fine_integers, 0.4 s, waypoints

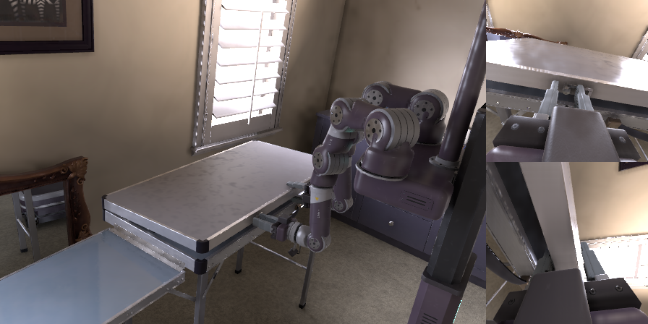R 489 -191 841, 99 -1 -15, 15 0 99, 50. L 447 100 841, 100 3 -8, 3 -100 -1, 32. Base. Camera -201 1243 1580, 51 -78 -37, -81 -58 11
48872,-19093,84120,13239,13147,11287,4965,44668,10024,84139,-22873,-240,-21209,3193,0,0,0

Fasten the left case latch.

48717,-19072,84309,13281,13174,11271,4800,45435,10095,84055,-22926,-132,-21237,2893,-19,-3,-1
